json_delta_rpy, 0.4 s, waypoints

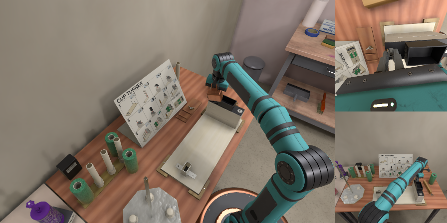R 375 -486 156, -1 0 -100, -99 13 1, 16. Base. Camera 383 361 948, 19 -63 -76, -95 -31 2

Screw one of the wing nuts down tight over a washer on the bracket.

{"arm": {"position": {"x": 0.2, "y": 0.5, "z": -0.4}, "rotation": {"roll": 0.2, "pitch": -0.2, "yaw": -61.0}, "grip": 0.00}, "base": {"forward": 0.1, "left": 0.0, "turn_left": 0.0}}
